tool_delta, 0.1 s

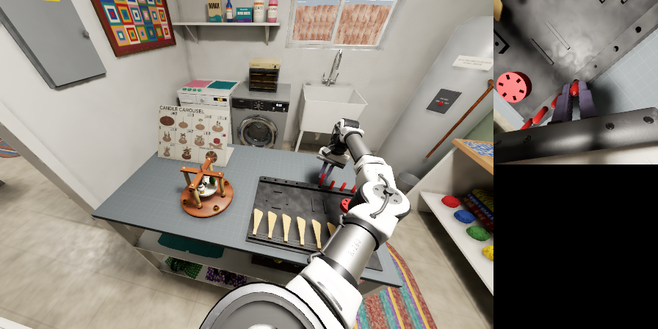R 345 527 520, -18 96 -21, -75 0 66, 11. Base. Camera 1441, 0 66 75, 100 0 0

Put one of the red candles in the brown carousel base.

R519528486502495493489 B500500500
